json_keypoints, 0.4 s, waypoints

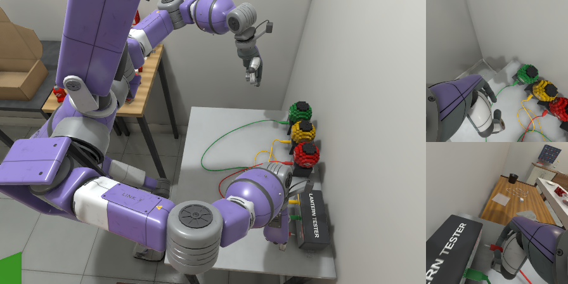R 602 -181 29, 29 12 -95, -16 -97 -17, 1, tips 17 34 106, 19 56 108, 7 45 62, -10 43 55. L 510 251 202, 9 -73 -68, -30 -67 68, 9, tips 17 -30 106, 17 -65 108, 6 -43 74, -10 -40 66. Base. Camera 430 -422 823, -6 58 -81, 100 8 -2
{"right": {"points": [568.0, -195.0, 143.0, 603.9, -170.7, 30.6, 600.5, -191.3, 27.1], "thumb": [16.5, 34.4, 106.2], "index": [18.9, 56.1, 108.0], "middle": [6.6, 45.1, 62.3], "ring": [-10.0, 43.0, 55.4]}, "left": {"points": [499.5, 337.9, 283.8, 505.5, 240.9, 212.0, 514.2, 260.2, 192.4], "thumb": [17.0, -30.1, 106.1], "index": [17.5, -64.7, 108.0], "middle": [6.3, -43.2, 74.2], "ring": [-10.2, -40.2, 65.5]}, "base": [0.0, 0.0, 0.000]}

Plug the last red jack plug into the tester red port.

{"right": {"points": [570.6, -195.7, 143.2, 606.3, -171.7, 30.7, 603.2, -191.2, 27.4], "thumb": [17.5, 38.6, 104.1], "index": [19.7, 50.7, 105.1], "middle": [6.7, 44.4, 63.0], "ring": [-10.0, 42.2, 56.2]}, "left": {"points": [499.7, 338.0, 283.7, 505.6, 241.1, 211.7, 514.2, 260.1, 192.4], "thumb": [17.0, -30.0, 106.2], "index": [17.5, -64.5, 107.9], "middle": [6.2, -43.5, 73.8], "ring": [-10.3, -40.2, 65.6]}}
